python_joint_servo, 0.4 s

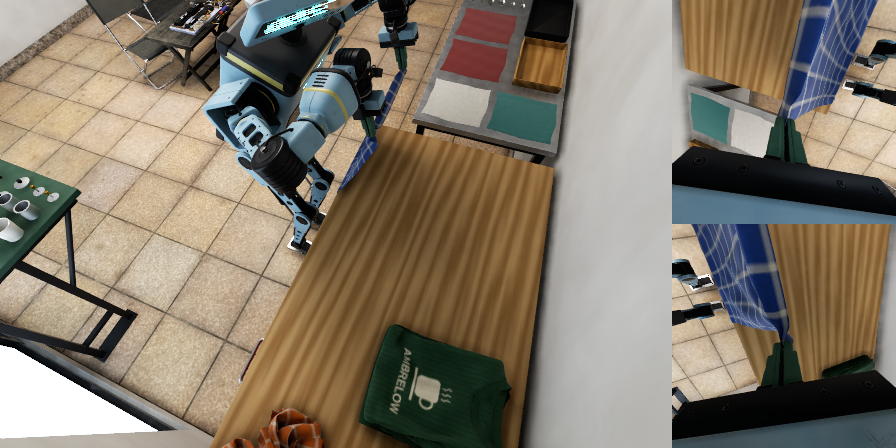R joints 138 43 -83 123 103 -98 -9, 405 -160 1146, 26 -1 -96, 96 1 26, 2. L joints 138 43 -82 123 104 -98 -8, 403 160 1148, 26 0 -96, -96 -1 -26, 2. Torso joints 434. Base. Camera 623 -848 1852, -24 45 -86, 92 38 -5
right.servo_j([2.406, 0.743, -1.443, 2.147, 1.798, -1.709, -0.158])
right.gripper.move(0.002)
left.servo_j([2.411, 0.748, -1.438, 2.152, 1.807, -1.704, -0.131])
left.gripper.move(0.002)
torso.move(0.434)
base.move(0.000, 0.000, 0.000)

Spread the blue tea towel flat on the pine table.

right.servo_j([2.407, 0.743, -1.443, 2.146, 1.800, -1.710, -0.158])
right.gripper.move(0.000)
left.servo_j([2.411, 0.748, -1.438, 2.151, 1.808, -1.704, -0.131])
left.gripper.move(0.001)
